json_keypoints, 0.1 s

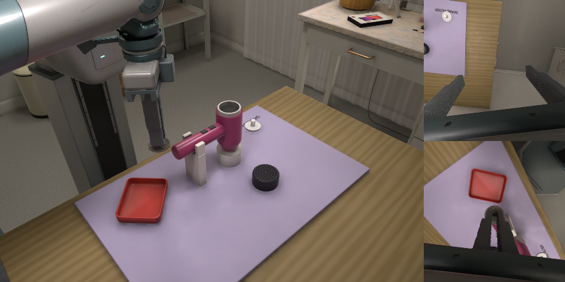R 458 -224 167, 0 0 -100, -57 82 0, 11. L 692 276 348, 0 0 -100, 0 100 0, 128. Camera 842 -578 568, -46 63 -63, 82 57 -3
{"right": {"points": [457.6, -224.5, 286.8, 466.8, -236.5, 166.8, 449.3, -211.4, 166.8]}, "left": {"points": [692.4, 275.6, 468.1, 692.1, 349.5, 348.1, 692.1, 201.5, 348.2]}}

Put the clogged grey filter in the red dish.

{"right": {"points": [445.8, -259.7, 236.9, 451.6, -268.0, 116.9, 440.1, -251.6, 116.9]}, "left": {"points": [692.1, 275.5, 468.2, 692.0, 349.5, 348.2, 692.0, 201.5, 348.2]}}
